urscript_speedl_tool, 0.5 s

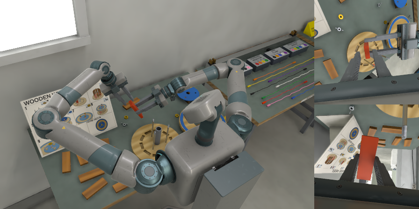R -27 1052 1044, -83 50 -26, 30 0 -95, 41. L -75 978 1030, 48 87 15, 82 -50 27, 35. Base. Camera 2115, 5 69 72, 100 -8 0

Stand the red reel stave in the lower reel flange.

speedl(in_tool([0.000, 0.000, 0.000, 0.00, 0.00, 0.00]), a=5) # right
rq_move(196) # right
speedl(in_tool([-0.001, 0.002, 0.051, 0.00, 0.00, 0.00]), a=5) # left
rq_move(186) # left
set_base([0.000, 0.000, 0.000])
